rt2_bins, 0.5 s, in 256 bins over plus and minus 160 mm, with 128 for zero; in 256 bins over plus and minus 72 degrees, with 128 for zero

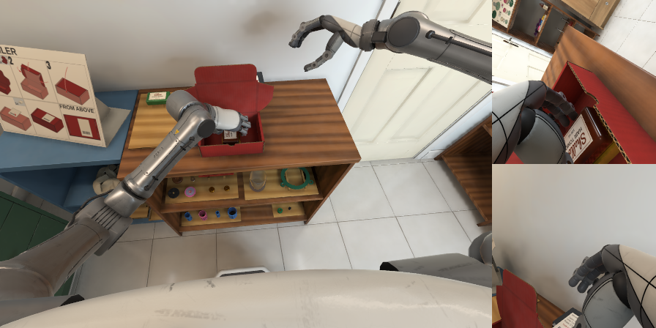R 677 -214 292, 7 68 -73, 83 36 42, 60, tips 12 13 134, 25 89 135, 6 89 135, -11 90 131. L 633 -1 44, 43 -1 -90, 1 100 -1, 69, tips 12 -8 134, 25 -93 136, 6 -93 135, -12 -93 131. Base. Camera 125 -8 637, 53 -5 -85, -9 -100 0

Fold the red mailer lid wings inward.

0 130 134 123 132 123 131 107 128 128 128 128 128 128 128 128 128 128 128 128 128 128 144 128 128 128 82 128 128 128 128 128 128 128 128 128 128 128 128 128 128 128
